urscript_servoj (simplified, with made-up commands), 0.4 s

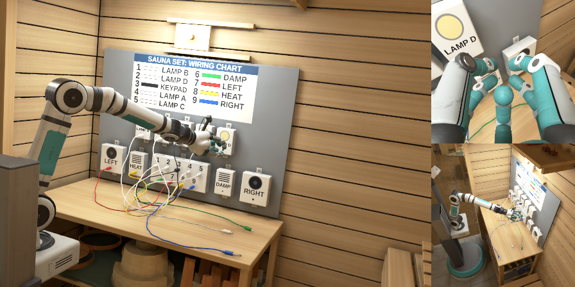R joints 27 8 102 65 -2 90, 697 -335 288, 82 -46 -33, -48 -24 -85, 25, tips 0 -24 147, 24 -8 147, 10 13 147, 13 -17 93, -16 -5 147. Torso joints 588. Base. Camera -893 -927 609, 92 35 -17, 37 -92 11
servoj([0.4714, 0.1458, 1.7837, 1.1276, -0.0430, 1.5744])
rq_move(214)
set_thumb([0.000, -0.024, 0.147])
set_index([0.024, -0.008, 0.147])
set_middle([0.010, 0.013, 0.147])
set_ring([0.013, -0.017, 0.093])
set_little([-0.016, -0.005, 0.147])
set_torso([0.588])
set_base([0.000, 0.000, 0.0000])

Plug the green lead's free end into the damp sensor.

servoj([0.4301, 0.2387, 1.7267, 1.5133, -0.3186, 1.3512])
set_thumb([0.000, -0.025, 0.147])
set_middle([0.010, 0.013, 0.146])
set_ring([0.013, -0.017, 0.094])
set_little([-0.015, -0.006, 0.147])
